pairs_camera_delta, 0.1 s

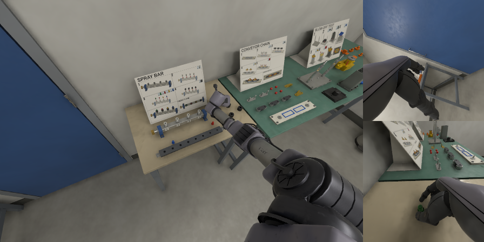R 266 -150 1040, -20 -1 98, 98 -5 20, 14, tips 15 26 125, 22 67 126, 5 44 74, -11 40 66, -27 37 59. L -500 541 511, -66 56 50, 66 75 3, 96, tips 15 12 123, 26 -105 124, 5 -106 125, -16 -106 122, -40 -102 103. Base. Head -53 56. Camera 1655, 0 -56 -83

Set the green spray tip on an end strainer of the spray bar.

R: position x=+0 y=+0 z=+0 grip=-4 thumb thumb_x=+0 thumb_y=+5 thumb_z=+0 index index_x=+0 index_y=-4 index_z=+0 middle middle_x=+0 middle_y=+0 middle_z=+0 ring ring_x=+0 ring_y=+0 ring_z=+0 little little_x=+0 little_y=+0 little_z=+0 | L: position x=+0 y=+0 z=+0
